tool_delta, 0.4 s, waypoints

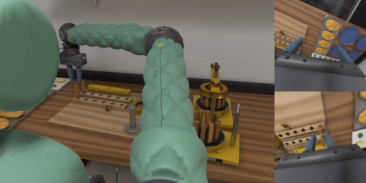R -291 462 1105, 0 100 0, -94 0 34, 30. L -493 266 936, 0 100 0, -99 0 15, 110. Camera 582, -1 43 90, 100 2 0

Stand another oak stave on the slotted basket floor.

R501500527500500499500 L500500500500500500500
